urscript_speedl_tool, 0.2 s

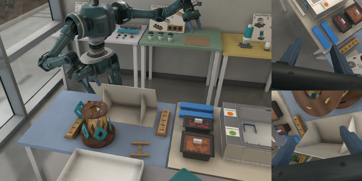R -262 759 1175, 53 82 -20, -76 57 31, 90. L 377 542 1493, 33 77 -55, -85 -1 -52, 58. Base. Camera 1055, -1 56 83, 100 2 0

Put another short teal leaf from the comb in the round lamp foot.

speedl(in_tool([-0.047, 0.231, 0.004, 0.05, 0.27, -0.16]), a=5) # right
rq_move(47) # right
speedl(in_tool([0.000, 0.000, 0.000, 0.00, 0.00, 0.00]), a=5) # left
rq_move(121) # left
set_base([0.000, 0.000, 0.00])
